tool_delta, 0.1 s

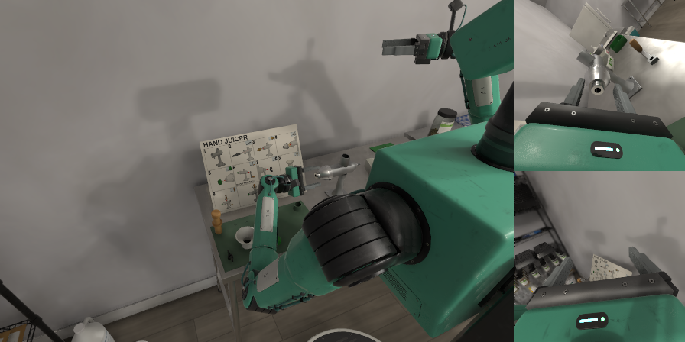R 365 179 812, -93 10 35, 36 5 93, 110. L 226 651 825, 92 7 38, 12 89 -45, 56. Base. Camera 796, -1 60 80, 100 1 0

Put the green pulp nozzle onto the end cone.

R500499501500500500500 L515509463480486481500 B500500500
